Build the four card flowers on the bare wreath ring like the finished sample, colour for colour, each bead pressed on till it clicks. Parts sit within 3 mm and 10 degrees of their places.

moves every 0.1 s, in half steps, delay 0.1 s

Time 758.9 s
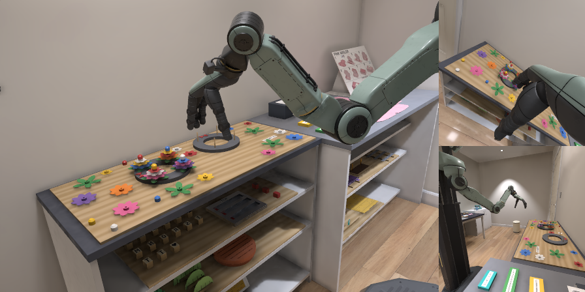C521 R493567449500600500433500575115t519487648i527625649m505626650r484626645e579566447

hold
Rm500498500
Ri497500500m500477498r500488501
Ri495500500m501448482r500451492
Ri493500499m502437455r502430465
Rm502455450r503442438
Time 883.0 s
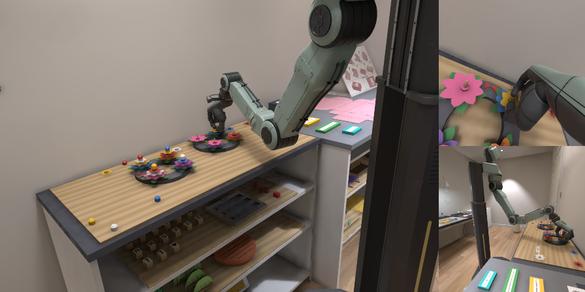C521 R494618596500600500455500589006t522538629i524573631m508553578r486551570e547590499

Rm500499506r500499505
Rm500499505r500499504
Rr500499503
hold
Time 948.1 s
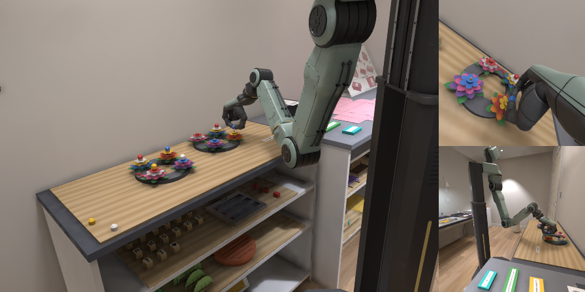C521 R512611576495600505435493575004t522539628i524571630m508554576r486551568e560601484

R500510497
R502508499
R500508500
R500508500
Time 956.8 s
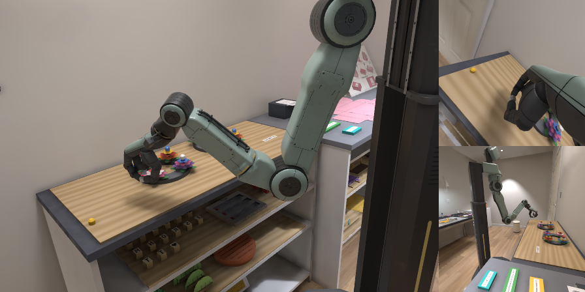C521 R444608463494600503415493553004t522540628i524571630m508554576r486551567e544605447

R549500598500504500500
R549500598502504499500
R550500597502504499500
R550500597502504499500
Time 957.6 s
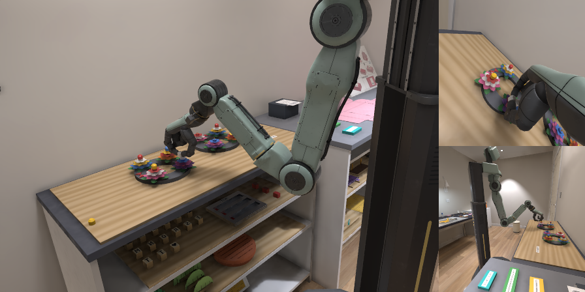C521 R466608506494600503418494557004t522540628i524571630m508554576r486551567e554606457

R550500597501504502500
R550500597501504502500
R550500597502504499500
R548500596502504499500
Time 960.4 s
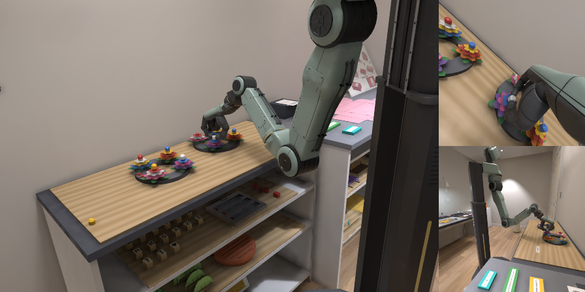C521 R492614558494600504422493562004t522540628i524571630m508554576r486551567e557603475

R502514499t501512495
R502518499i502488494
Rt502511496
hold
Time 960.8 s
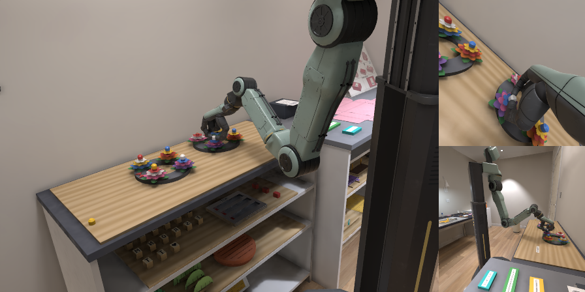C521 R492615558494600505422492562003t522540627i524571629m508554576r486551567e557603475

hold
R502510499t501506499i501494498
R502502499t499500500i500499500
R500480497t500499500i500501500
R494460492
R474458462500498500500t500499499i500500499
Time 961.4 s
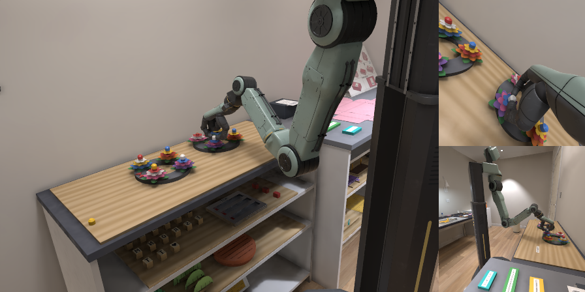C521 R492615558495600504422493562005t522539628i524572630m508554576r486551567e556603475

R451474429t500496500i499504500m500499506r500498505
R439488413500496500500t500496501i499505501m500498509r500497507
R438494411m500498509r500497508
R439498413500496500500m500500507r500499507
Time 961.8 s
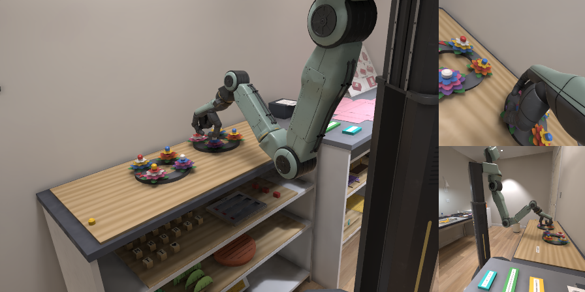C521 R485608547495600504421493561008t522537627i524575629m508553579r486550570e554604472

R439498413m500501505r500500505
R438498411498496501500
R438500411498496501500
R438500414498496501500r500500501
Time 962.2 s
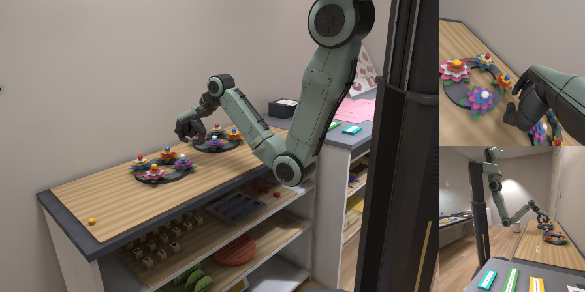C521 R470607525495600504419493559010t522535628i523577630m508552589r486548579e551605464

R439500413498496501500
R439500413500496500500
R439500413500496500500
R439500413498496501500
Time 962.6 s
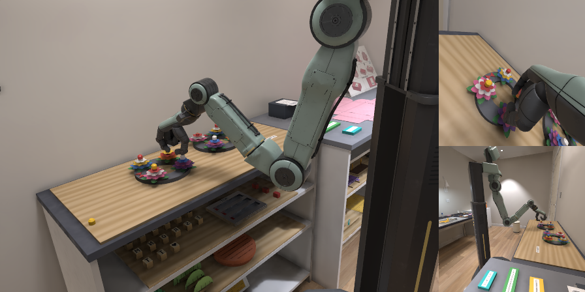C521 R456607506495600504418493556011t522535628i523577630m508552589r486548580e547605459

R439500413498496501500
R439500413498496501500
R439500413498496501500
R439500413500496500500
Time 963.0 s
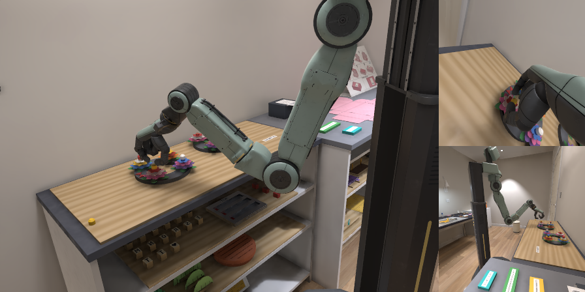C521 R444607489495600504416493555011t522535628i523577630m508552589r486548580e540603455

R439498413500496500500
R439498413498496501500
R439500413500496503500
R439502413500496503500
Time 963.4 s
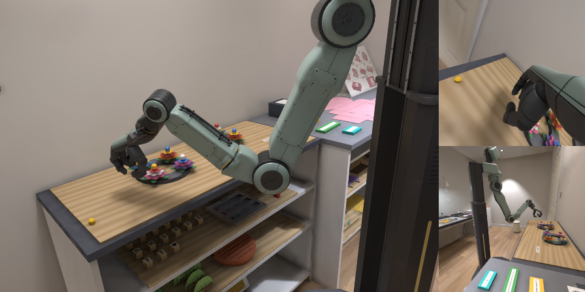C521 R429607467495600504415494552011t522535628i523577630m508552589r486548580e531600449

R440504415498496501500
R442516416500496500500
R446532423
R463544448498498501500
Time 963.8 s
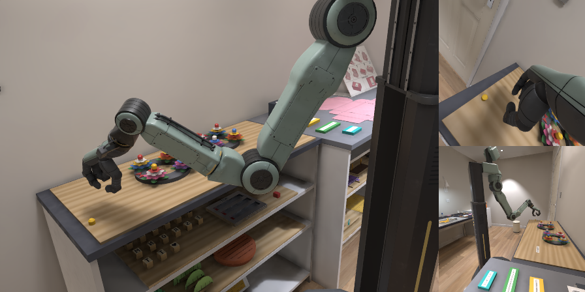C521 R416609448495600504414493550011t522535628i523577630m508552589r486548580e522595442

R482546474
R494530492
hold
hold
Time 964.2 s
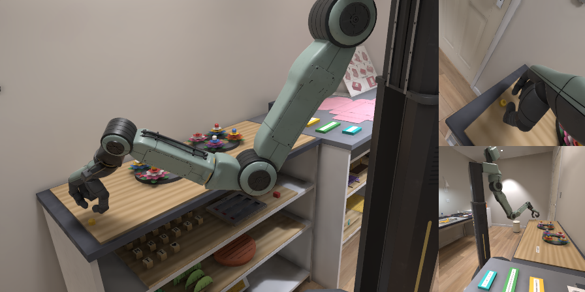C521 R410617440495600503413494549011t522535628i523577630m508552589r486548580e521594439

R496516498
R491532494500498500500
R494540495
R499540498
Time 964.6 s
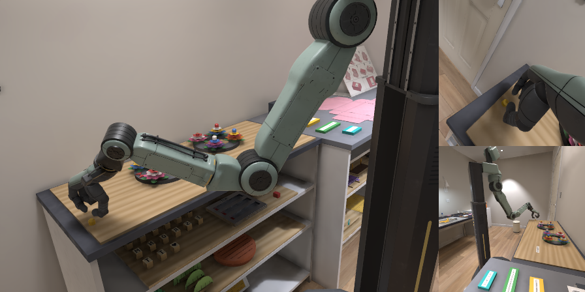C521 R409621439494600503413494549011t522535628i523577630m508552589r486548580e521595439

R500530500
R500514500
R500506500
hold
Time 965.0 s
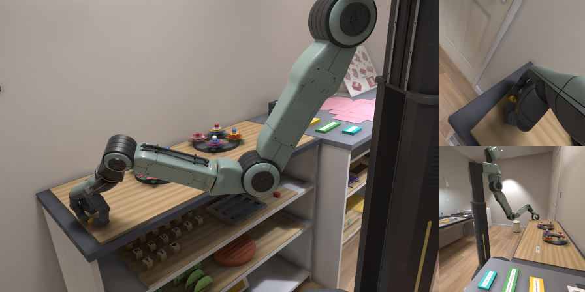C521 R409627439494600503413494548011t522535628i523577630m508552589r486548580e523596439

hold
Rt500501500i500499500
Rt500504501i500496501
hold
Rt500503500i500495500
Ri501494500
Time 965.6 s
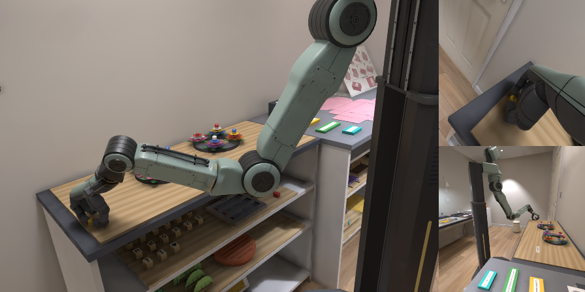C521 R409627439494600503413493548007t522538629i524575631m508552589r486548580e523596439

Rt500498499i500498499
Rt501502498i501496497m500500498r500500498
Rt501506497i501494496m500500496r500500496
Rt501508497i501494497
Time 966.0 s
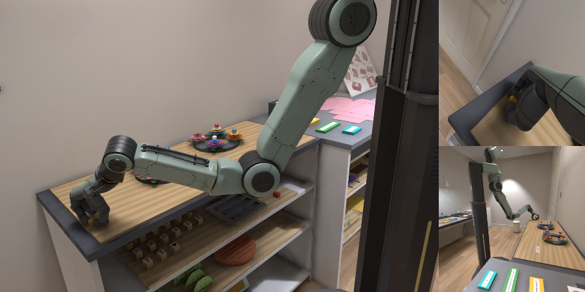C521 R409627439494600503413493548006t522537628i524571630m508552589r486548579e523596439

Rt501509497i501493497m500500496r500500496
Rm500500496r500500497
Ri501492497m500500496r500500497
Rm500500496r500501497
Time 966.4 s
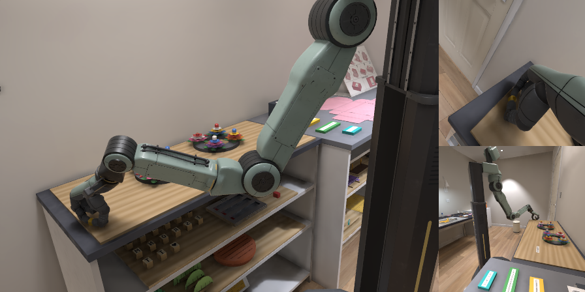C521 R409627439494600503413493548003t522539628i524571630m508553583r486548574e523596439

R501498502m500500496r500501497
R501484502
R503466505m500501497r500501497
R509442520500502500500
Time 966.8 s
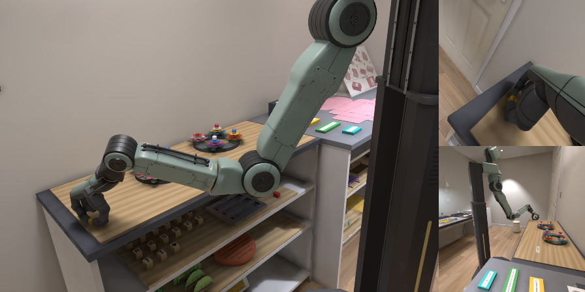C521 R409626439494600503413493548003t522539628i524571630m508553578r486549571e523596439

R520428542
R530436567500502500500r500502499
R538454586
R544472594502502499500
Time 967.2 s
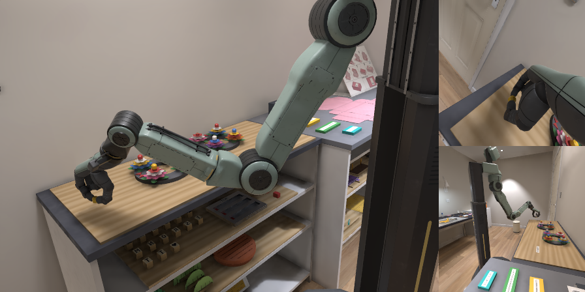C521 R412614445494600503413493549004t522539628i524571630m508554576r486550568e522596442

R546484597502504499500
R546492597
R547498599499504498500
R545500600
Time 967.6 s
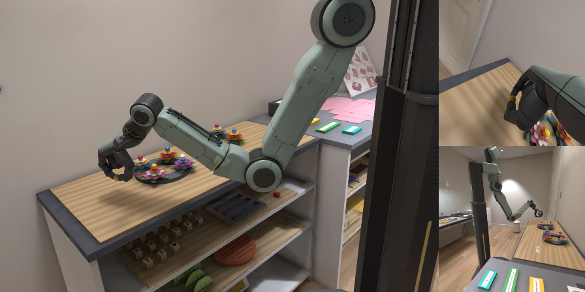C521 R423608469494600503414493551004t522539628i524571630m508554576r486552568e528598450

R544500598502504499500
R546498597
R546500597500504500500
R546500597500504500500
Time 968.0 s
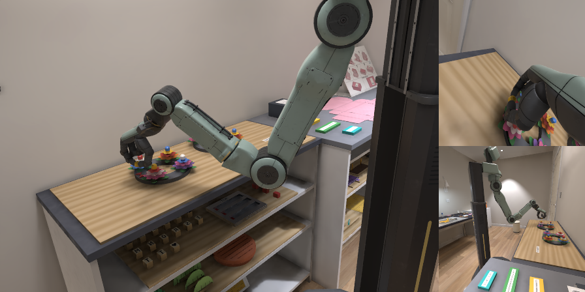C521 R433608491494600503415493553004t522539628i524571630m508554576r486552568e534600457

R544500598
R544500598502502499500
R546500597502504499500
R546500597
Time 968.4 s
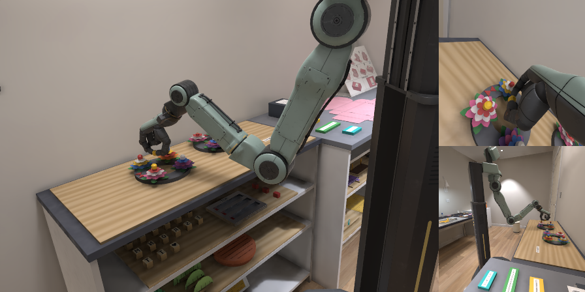C521 R443608513494600503416493555004t522539628i524571630m508554576r486552568e537601465

R546500597500504500500
R546500597500504500500
R546500597
R546500597502504499500
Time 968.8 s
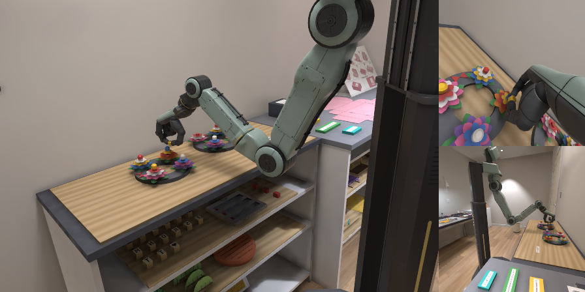C521 R452608532494600503418493557004t522539628i524571630m508554576r486552568e540600473

R546498597
R546500597
R544500598501504502500
R545504596
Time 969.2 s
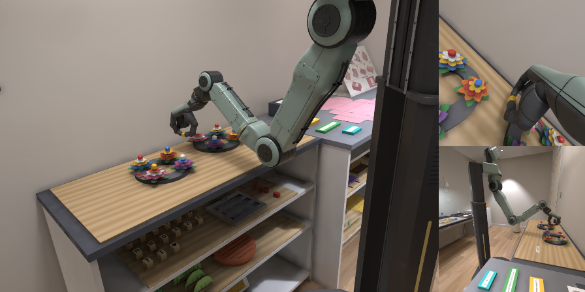C521 R464608556495600503419494558004t522539628i524571630m508554576r486552568e541596484

R543506590
R534510569502502499500
R522516546
R509512520
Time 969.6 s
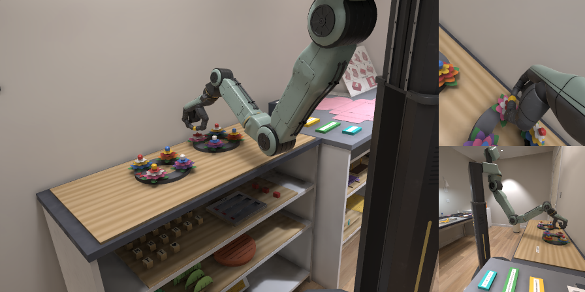C521 R472610575494600503420494560004t522539628i524571630m508554576r486552568e543592494

hold
hold
hold
hold
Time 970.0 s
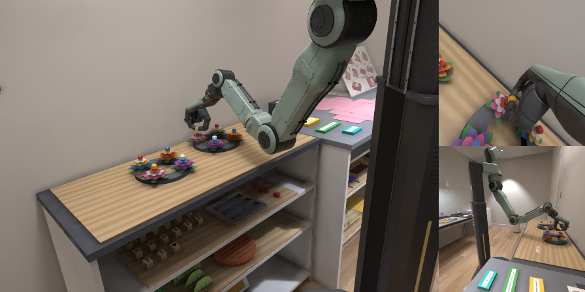C521 R474611578495600504420493560004t522539628i524571630m508554576r486552568e544592495

R499502498
R499506498
R500508500
R502508499
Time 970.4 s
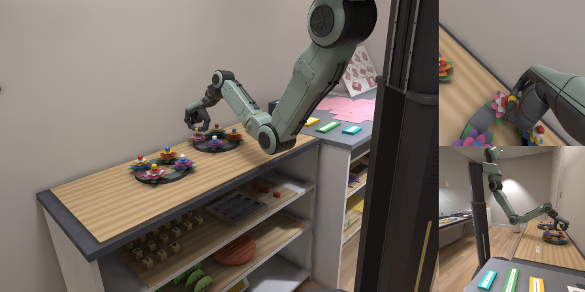C521 R474612578495600504420493560004t522539628i524571630m508554576r486552568e544592494

R502508499
R500508500
R500508500
R499510498
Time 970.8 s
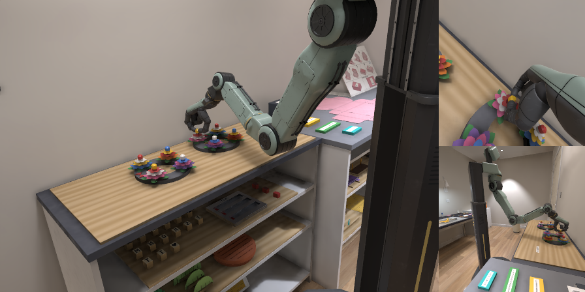C521 R474614578495600504420493560004t522539628i524571630m508554576r486552568e544593494

hold
hold
R500506500t502510496i502491496
R500510500t502512495i502489495
R502514499i502488494
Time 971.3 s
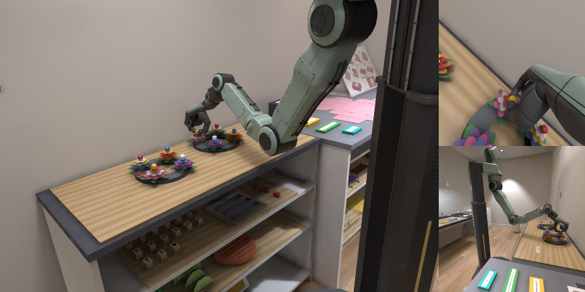C521 R473615578495600504420493560004t522539628i524571630m508554576r486552568e544593493

R502518499
hold
R502516499
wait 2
R502512499t501506498i501494498
R502502499t500499500i500499500
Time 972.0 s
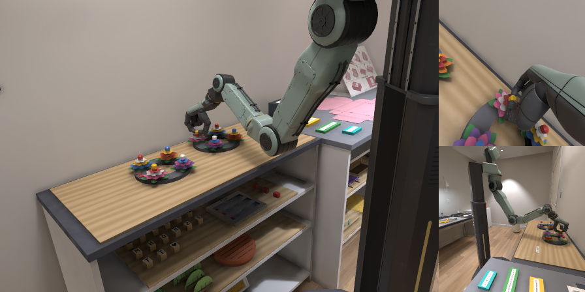C521 R473615578494600505420493560004t522540627i524571630m508554576r486552568e544593493

R502480499i500501500
R500450497
R496414491499502498500t500499500i500500499
R491398480498504497500t500495500i499505500m500499505r500498505
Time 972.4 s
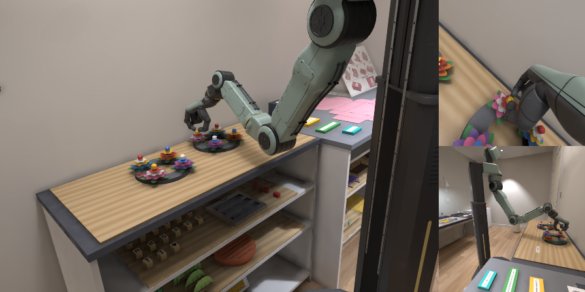C521 R474610578495600504420493560005t522539628i524572630m508554576r486552568e543592494

R483404458497504495500t500492501i499509500m500500507r500497508
R474420435497504495500t500490501i498511500m500500507r500497508
R467446414497504495500t500490501i499511500m500500507r500499506
R462468404495504496500t498489506i498511503m500499506r500500504
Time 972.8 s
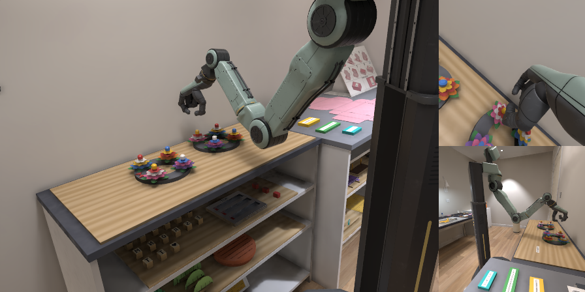C521 R470590569497600503422496562017t522531628i523581630m508553583r486549575e537588497

R468486415495504496500t497489511i497511508
R475496437t497493509i498508509
R486502466t498497503m500500501
Rt499499501
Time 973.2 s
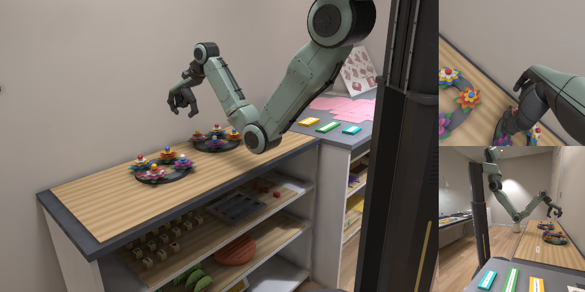C521 R464586552499600501424499565036t520518637i520594637m508552589r486549579e531589490

R499498498
R500498500t502500500
hold
Rt501500500
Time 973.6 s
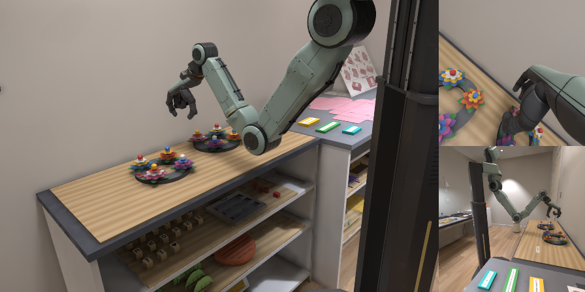C521 R463586550500600500424500565038t519517639i520596640m508552589r486549579e531590490

hold
hold
hold
hold
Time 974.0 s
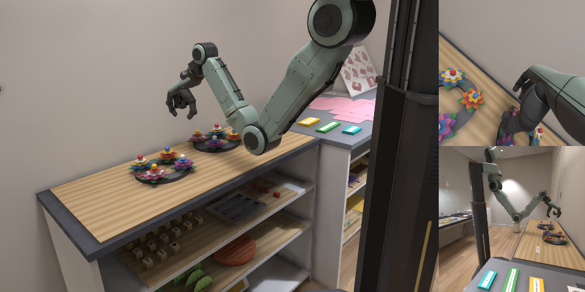C521 R463586550500600500424500564038t520517639i520596640m508552589r486549579e531589490

hold
hold
hold
hold
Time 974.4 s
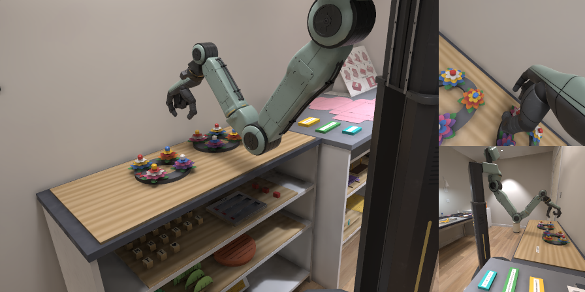C521 R463586550500600500424500564038t520517639i520596640m508552589r486549579e531589490

done
